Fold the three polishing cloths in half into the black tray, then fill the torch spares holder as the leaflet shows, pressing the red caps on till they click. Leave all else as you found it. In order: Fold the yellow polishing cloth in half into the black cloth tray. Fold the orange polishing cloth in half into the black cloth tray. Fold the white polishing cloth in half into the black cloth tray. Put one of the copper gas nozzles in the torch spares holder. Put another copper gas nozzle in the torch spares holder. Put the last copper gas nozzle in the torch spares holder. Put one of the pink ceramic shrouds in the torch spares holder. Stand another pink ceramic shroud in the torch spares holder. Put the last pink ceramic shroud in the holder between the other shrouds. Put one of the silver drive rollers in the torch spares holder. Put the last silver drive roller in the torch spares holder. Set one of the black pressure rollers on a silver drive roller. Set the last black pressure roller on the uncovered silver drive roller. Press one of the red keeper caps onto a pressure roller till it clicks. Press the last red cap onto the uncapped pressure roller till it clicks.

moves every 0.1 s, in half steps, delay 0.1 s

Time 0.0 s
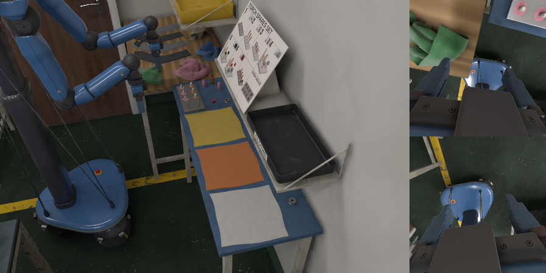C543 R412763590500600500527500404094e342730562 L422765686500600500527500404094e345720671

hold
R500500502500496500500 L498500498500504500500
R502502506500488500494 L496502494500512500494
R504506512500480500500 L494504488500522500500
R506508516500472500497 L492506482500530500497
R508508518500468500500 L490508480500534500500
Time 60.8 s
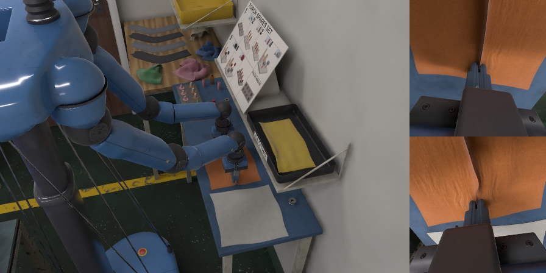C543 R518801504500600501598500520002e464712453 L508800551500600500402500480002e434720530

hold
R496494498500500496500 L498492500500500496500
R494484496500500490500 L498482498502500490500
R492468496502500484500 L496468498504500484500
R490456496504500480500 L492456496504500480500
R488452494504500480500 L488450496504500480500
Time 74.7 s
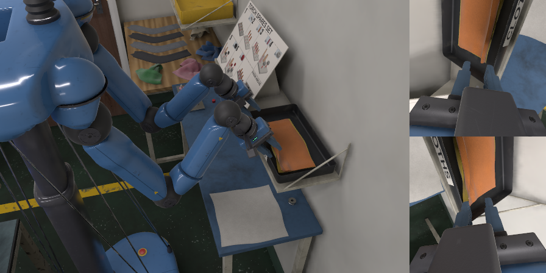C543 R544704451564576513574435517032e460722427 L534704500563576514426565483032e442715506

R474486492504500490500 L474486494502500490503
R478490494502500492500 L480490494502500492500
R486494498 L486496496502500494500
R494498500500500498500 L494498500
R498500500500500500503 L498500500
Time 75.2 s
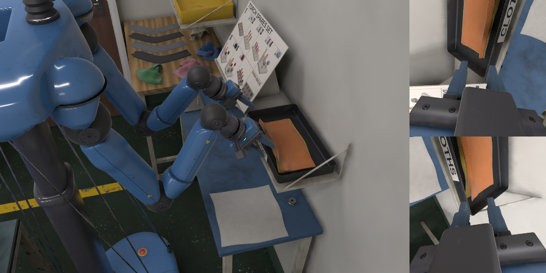C543 R539702450569571515569430516033e454725426 L528702499569570516431571485036e436719505

R500500500500500500500
hold
hold
hold
hold
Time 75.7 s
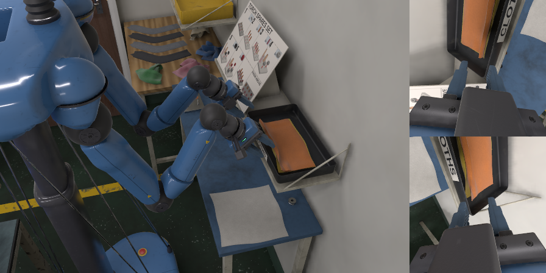C543 R539702450569571515569429516036e454725426 L528702499569571516431571485036e436719505

hold
R490510494500500498504 L490508494500500498504
R478520488502500494511 L478520484500500494511
R466530482504500490500 L466530474502500490500
R460540478504500488500 L460540470502500488511
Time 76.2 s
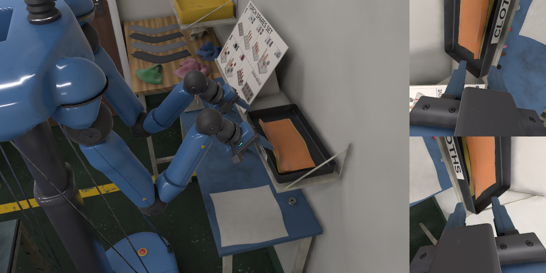C543 R536705448571569516567427515047e449727424 L525705497571569516433573485046e432721505

R462546476502500492500 L464546472502500492500
R470550480500500496500 L472552478500500496500
R480558484500500500500 L486558482500500500500
R488564486500502504503 L494564486500500504500
R490566486498502508500 L496566486498502508500
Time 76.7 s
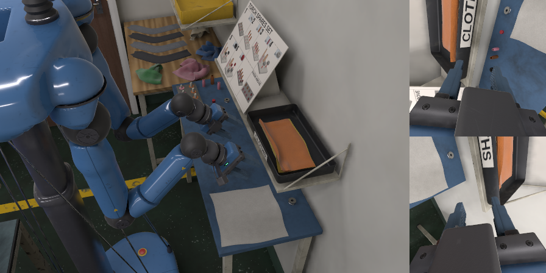C543 R527719443574565516564424514047e426731416 L517719490574565517436576486050e416727508

R488568486498502510500 L494568486498504512500
R486570486498504512500 L492570488498504514500
R486572486496504516500 L492572488496504514500
R490572486496504516500 L494572490496504516500
R494572488496504516500 L496572490496504518500
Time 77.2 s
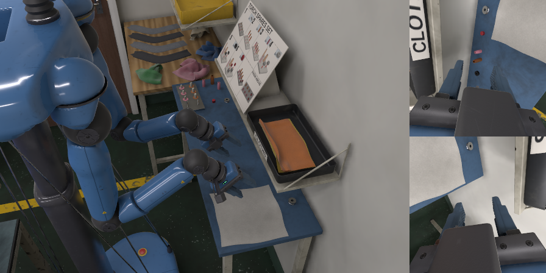C543 R524739439566574513573433514050e416730413 L516739487566574513428568486050e411728510

R496572490496502518500 L498570490496502518500
R498572492496502518500 L498570492496502518500
R500572494496502518500 L500570494496502518500
R502570496496500520500 L502570496494500520500
R506570496496500522500 L506570498494500522500
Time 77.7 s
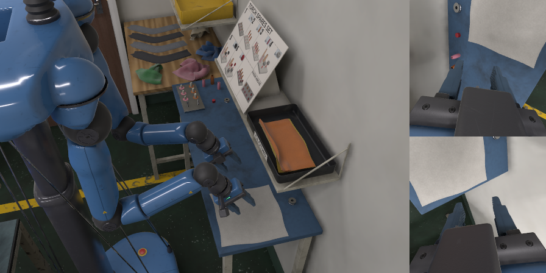C543 R524759437553584509583446514050e417730413 L515759485553585509417553486050e413728510

R508570498496500524500 L508570498496500522500
R510570500496500526500 L510570498496500524500
R512568500496500526500 L512568500496500526500
R512566500496500526500 L512566500496500526500
R512564500494500524500 L512564502494500524500
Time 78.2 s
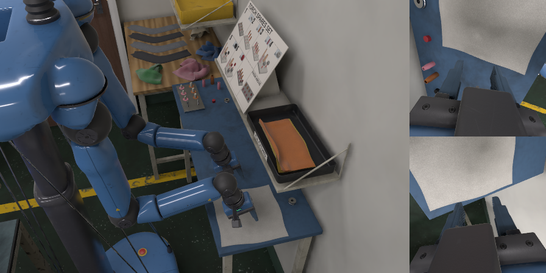C543 R526778436532595506593468516050e428730416 L518778484532595506407532484050e423725508

R514562502494500524500 L514562502494500524500
R514558504496500526500 L516558504496500526500
R516552504496500524500 L516552504496500524500
R516546504496500520500 L514546502496500522500
R514538502496500518500 L512540502496500518500
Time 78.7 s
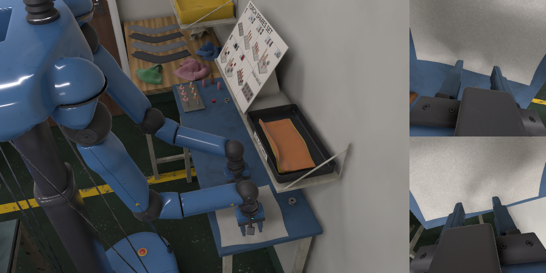C543 R530795437509600501598491517050e446728420 L523795485509600502402509483050e441716505

R510528502498500514500 L510528502496500512500
R506516502500500508500 L502516502498500508500
hold
hold
hold
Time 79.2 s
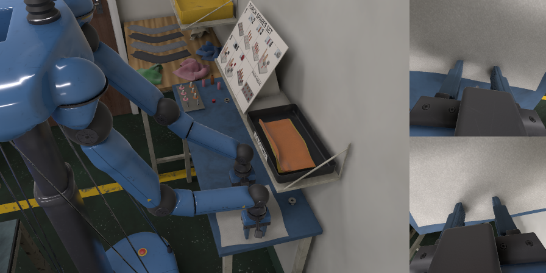C543 R532800438500600500599500517050e456724422 L524800485500600500402500483050e456703502

hold
hold
R500504500 L500504500
R500506500 L500506500
R500506500 L500504500
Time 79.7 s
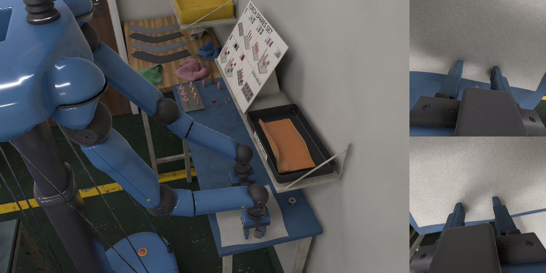C543 R532801438500600500599500517051e456724422 L524801485500600500402500483050e456703502

L500504500
hold
L500506500
hold
hold
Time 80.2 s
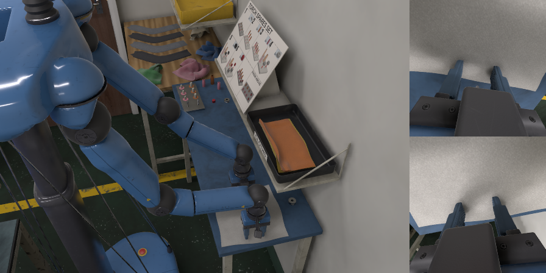C543 R532801438500600500599500517050e456724422 L524801485500600500402500483050e457702502

L500504500
R500506500500500500491 L500504500500500500490
L500504500500500500490
L500504500500500500490
R500504498
hold
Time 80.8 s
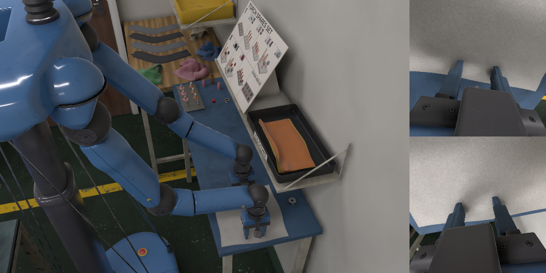C543 R532801438500600500599500517050e456724422 L524801485500600500402500483050e457702502

hold
R500506500500500500493 L500506500500500500494
hold
L500504500
R502504500
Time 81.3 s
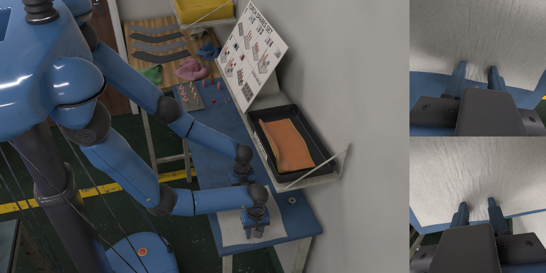C543 R532801437500600500599500517036e456724422 L524801485500600501402500483036e458702502

R502506500500500500492 L500504502500500500492
L500506502
hold
hold
R500506500500500500492 L500504500500500502492
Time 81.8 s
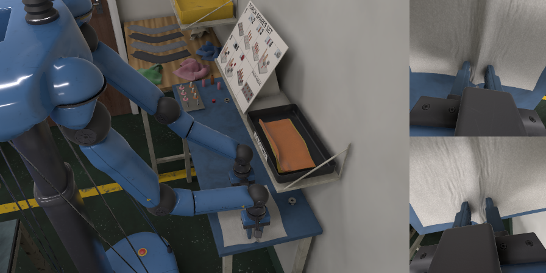C543 R532801437500600500599500517028e456724422 L524801485500600501402500483029e457702502

hold
hold
hold
R502508500502500500492 L498506502498500500492
hold
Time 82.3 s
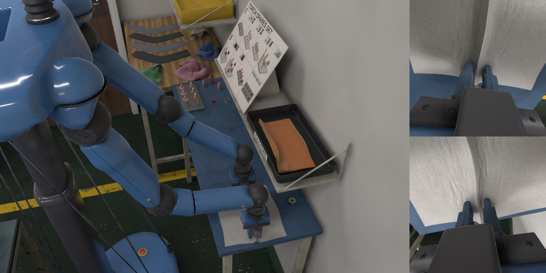C543 R532801437500600499599500516021e456724422 L524801485500600501402500483021e458701502

L498506502500500500500
R500506500
R500506500500500500494 L498506502500500502495
hold
hold
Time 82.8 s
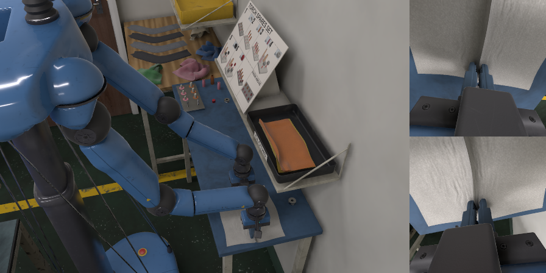C543 R532801437500600500599500516008e456724422 L524801485500600500402500483008e458701502

hold
R502506500500498500495 L498506502500500500495
hold
R500506500500500500500
hold
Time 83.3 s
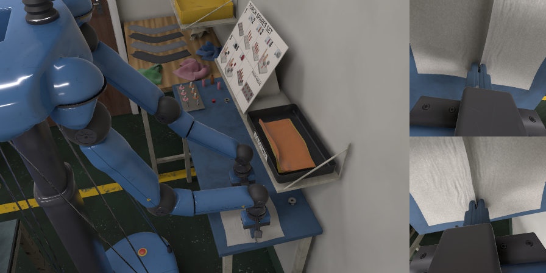C543 R532801437500600500599500517002e456724422 L524801485500600500402500483003e458702502

hold
hold
R500498500502500496500 L498498500502502496500
R500486500504500490500 L496488500502502492500
R496470498504500484500 L494472498502500486500
R492458498504500480500 L490458498504500480500
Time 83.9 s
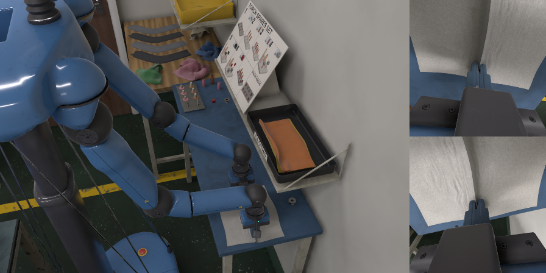C543 R533799437505600501598495517002e453725421 L524799485504600501401504483003e452707503

R488450496504500478500 L486452496504500478500
R486448496504500478500 L486448496504500478500
R488448496504500478500 L488446496504500478500
R492446496504500478500 L492446498506500478500
R496446498504500478500 L496446498506500478500
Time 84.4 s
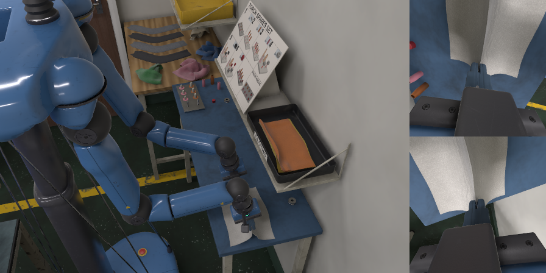C543 R529785436525597505595474516002e438729418 L521785484525597504405525484003e432721506

R498446500504500478500 L498446500504500478500
R498444500504500478500 L498444502504500478500
R498440502504500478500 L498440502504500476500
R498440502504500478500 L500440504504500476500
R500440502504500478500 L500440504504500478500
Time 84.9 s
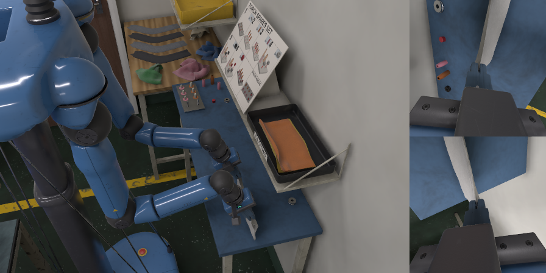C543 R529769437545589508588454515002e426731415 L520769484545589507412546485003e421726508

R502440502504500478500 L500440504504500480500
R502438504502500480500 L500438506504498482500
R502436504502500482500 L500436506504498482500
R504434506504498482500 L498434506506498482500
R502432508504498482500 L496434508506496482500
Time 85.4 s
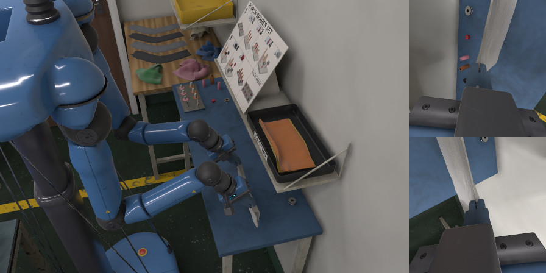C543 R529751438561578511577438514002e419730414 L520751486561579511422562486003e414728509

R502432508504498482500 L496432510504496482500
R502430508504496484500 L496430510504496484500
R502430508502496486500 L496430508504496486500
R504430506502496486500 L498432508504496486500
R504432506502496488500 L500432510502496486500
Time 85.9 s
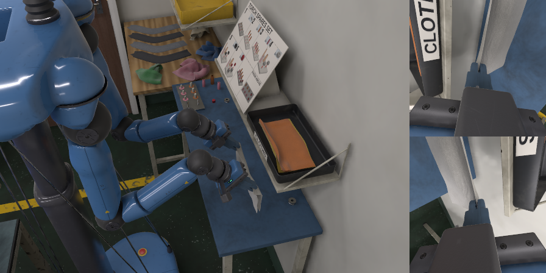C543 R530732440572568516566427514002e419730414 L519732488572568515433573486003e412728509

R504432508502498490500 L500432510502498490500
R504432508502500490500 L500430510502498492500
R506430508502502492500 L504430510502498492500
R508428508502502492500 L508428510502500492500
R512428508502500494500 L512428512502500494500
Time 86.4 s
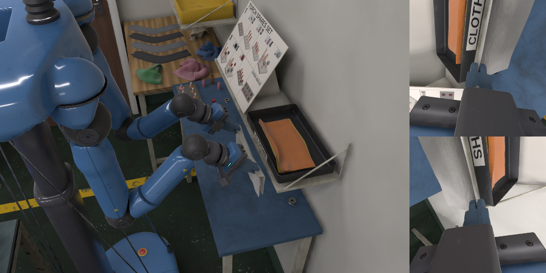C543 R531713443578560518559420513002e426731416 L520713490577561517441579486003e416727507

R516428508500500494500 L514428514502500494500
R520430510500500494500 L518430514502500494500
R522436512 L522436514502498496500
R524442510500500498500 L524444514502498498500
R526450510 L524452516
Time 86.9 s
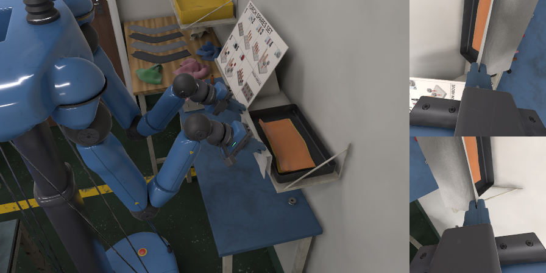C543 R535694446580557519555418513002e444728421 L524694493580557518444582487003e428722503

R534458514 L532458518
R542464516498502502500 L540464520500500502500
R552470517498502506500 L550470521500500506500
R560476519498502508500 L558476525498498508500
R552484517498500508500 L552484521498498508500
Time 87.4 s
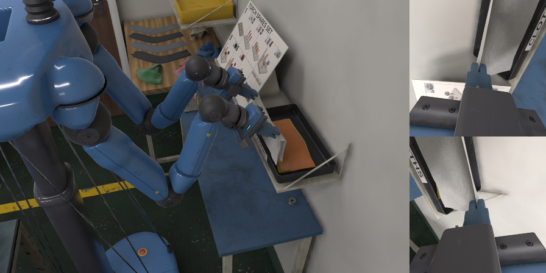C543 R546684450579559518557419513002e462721427 L535684498579559518442581487003e442715502

R538490512498500506500 L536492516
R518494504 L516496508500500502500
hold
L496500502
R500500496
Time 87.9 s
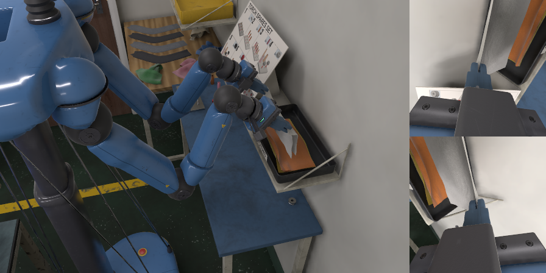C543 R553682453577561518560421514002e471716430 L542682500577562517440579487003e450709503

R504502498
R512502500498502502500 L510504504
R520502502498502504500 L518504508500498504500
R528504506498502504500 L528504512
R536504508498502504500 L536504514500500504500
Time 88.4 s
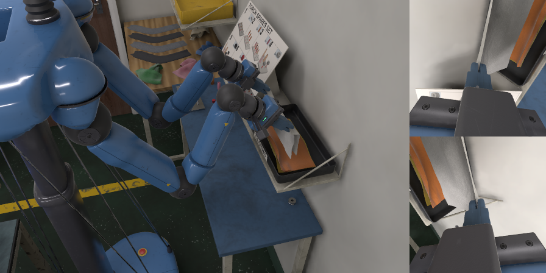C543 R555682453576563518561422514002e472715430 L544682501576563517439578486003e451708503

R540504508498502506500 L540504514498500506500
R542504508498502506500 L540504514
R542504508498502504500 L538506514500498504500
R540504508498500504500 L538508514500498504500
R540506506498500504500 L538508514500498504500
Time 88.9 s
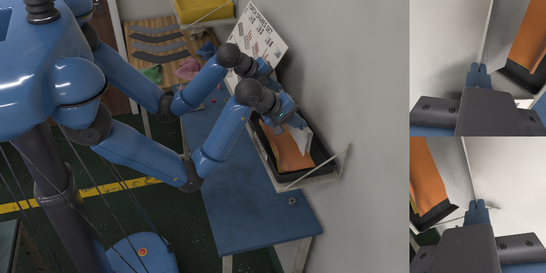C543 R566683456573566516565425514002e478710432 L555683504573566517435575486003e457703505

R540506506498502504500 L538508514500500504500
R540506506498502504500 L538508514500500504500
R540508506498502504500 L536510514500498504500
R540512506 L538512514
R540514504498502502500 L538514512500500504500
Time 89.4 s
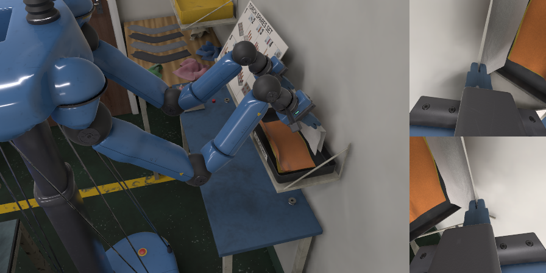C543 R577685459570569516568428515002e484705434 L566685507571569516433572485003e463697507

R540516504 L536516512
R538516502500500502500 L534518510500500502500
R530514500500500502500 L528516508
R520510498498502502500 L518512506500498502500
R510506498 L508506506
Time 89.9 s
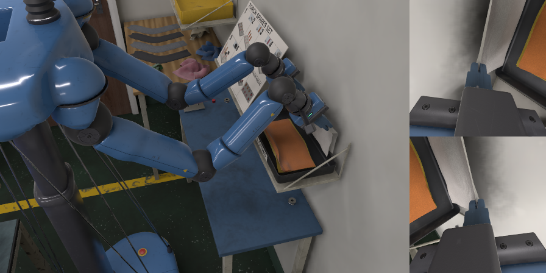C543 R586689461569571516569429516002e488701434 L575689509569571516431571485003e467691508

hold
hold
hold
hold
R502500494
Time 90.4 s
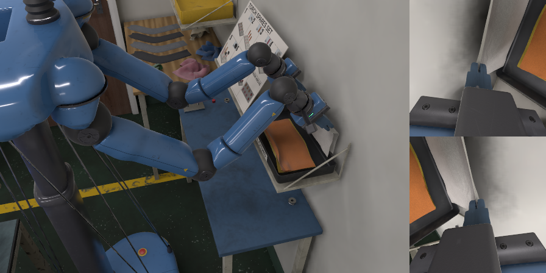C543 R587690461569571515569429516002e488700434 L576689509569571516431571485003e468690508

hold
hold
hold
hold
hold
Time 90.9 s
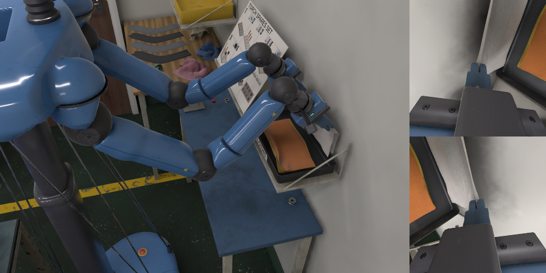C543 R587690461569571515569429516002e488700434 L576689509569571516431571485003e468690508

hold
hold
hold
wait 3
R500506494 L498510504
R500514494500500502500 L496518502500500502500
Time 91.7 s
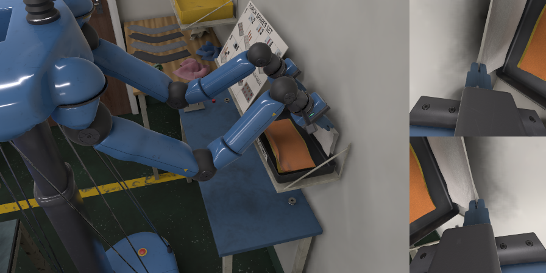C543 R587690461569571515569429516002e488700434 L576689509569571516431571485003e468690508

R498520494 L494524502
R494522492498502502500 L492526502498498502500
R488522490 L486526502
R484520490 L482522502
R480520490 L480520500
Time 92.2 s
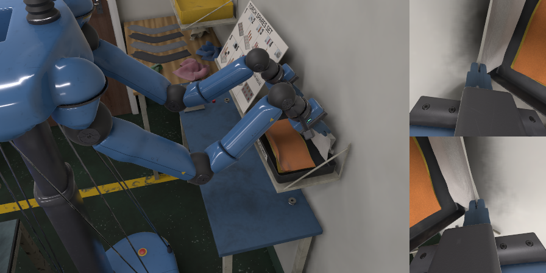C543 R585695460568572516570430516002e486703434 L574695508568572515430570484003e466694509

R478520490 L478520500
R478518488 L476520498
R480518488 L476522498
R480520490 L478522498
R480518490 L478520500
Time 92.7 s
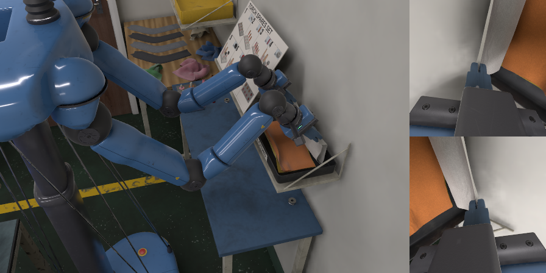C543 R579700459568572516570430516002e481708432 L568700507568572515430570484003e461699508

R480518488 L478520500
R478518488 L476520498
R478518488 L476520498
R480518490 L478520498
R480520490 L478520500
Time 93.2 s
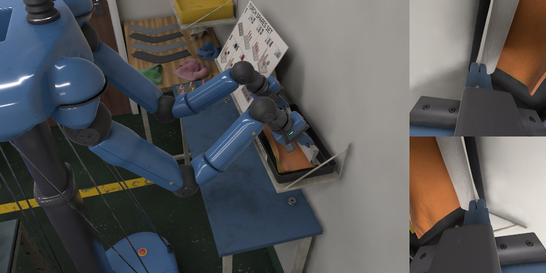C543 R573704458568572516570430516002e475713431 L562705506568572515430570484003e456705508

R480518490 L478520500
R480518490 L478520498
R480518488 L478522498
R480520488 L478520498
R480518490 L476520498
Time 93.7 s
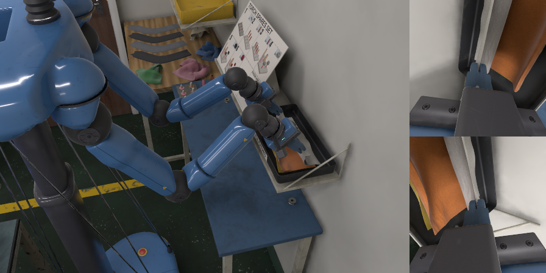C543 R567709456568572516570430516002e469717429 L557709505568572515430570484003e450710508

R478518490 L476520500
R478518490 L476520500
R480520490 L478518498
R480520490 L478520498
R478518488500502498500 L478520500502498500500
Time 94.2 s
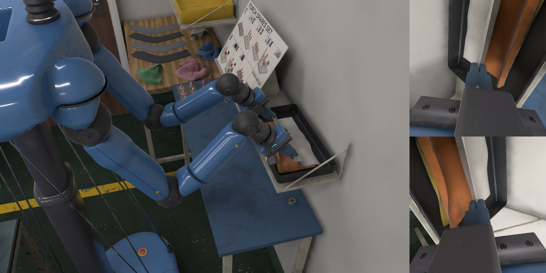C543 R561714455568572515570430516002e462721427 L551714503568572515430570484003e445714508

R478514488 L476518498502498498500
R476510490500502498500 L476512498
R476508490 L476510500502500498500
R482508490498500498500 L480508500502500498500
R488504492 L486506500502498498500
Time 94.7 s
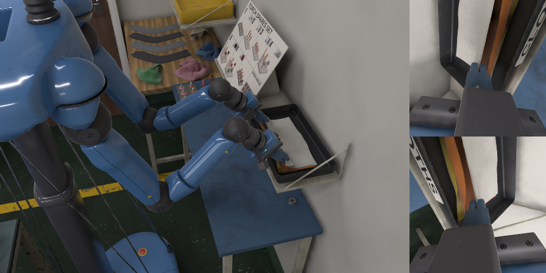C543 R555717454569570516569429515002e455725425 L545717502570570515432571485003e438718508

hold
R500502494500502500500
L498504504
hold
R500500496
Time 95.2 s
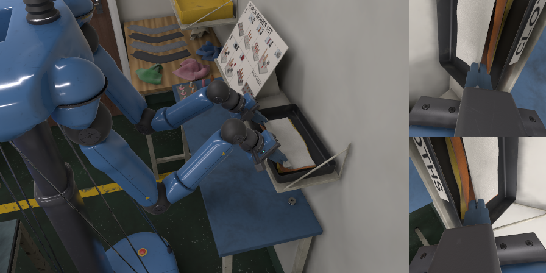C543 R554717453570570516568428515002e452725424 L544717502570569515432572485003e436719508

R498498500500500500500 L500498500500500500500
hold
hold
R502502498
R500500500500500500500 L500500500
hold
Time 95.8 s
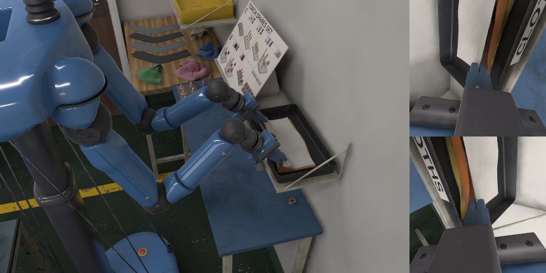C543 R553717454570569517568428515002e452725424 L544717502571569515433572485003e437719508

hold
hold
hold
R500498500 L500498500
hold
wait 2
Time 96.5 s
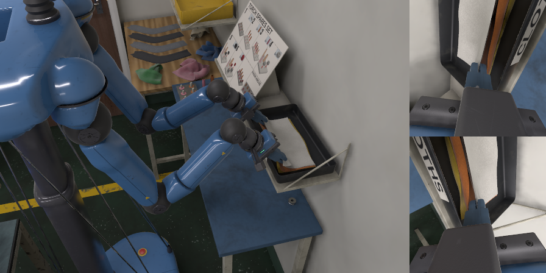C543 R553717454570569517568428515002e453725424 L544716502570569515432572485003e437719508

R498500500500500500511 L498500500500500500510
hold
hold
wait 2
R498498498 L496500502
R496498494498502498500 L490500504502498500500
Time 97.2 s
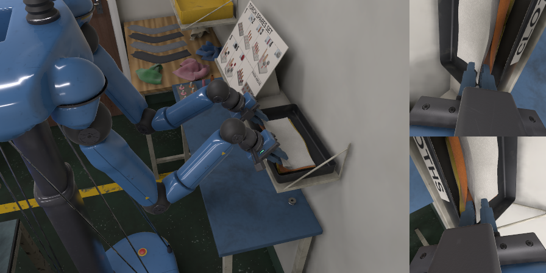C543 R553717454570569517568428515013e452725424 L544717502570569515432572485013e437719508

R492492494 L482494504502498498500
R486486496498502496500 L478486498
R480480496 L478480496502500498500
R480480496500500498500 L480480496502500498503
R480480494 L480480494500500498500
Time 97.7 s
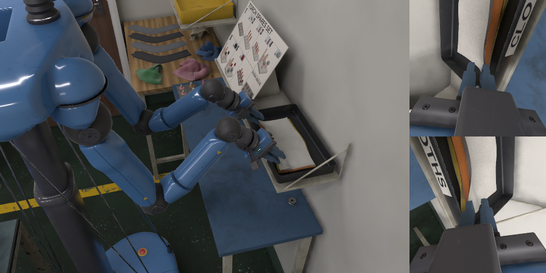C543 R550714452572568515566427515013e451726424 L539714502571568517433573485013e434720508

R480482494500500498503 L480480494500500498500
R480482494 L480482496
R480482496500500498507 L478484496500500500507
R480482496 L478482494500500498500
R478482496500500500507 L478482494500500498506
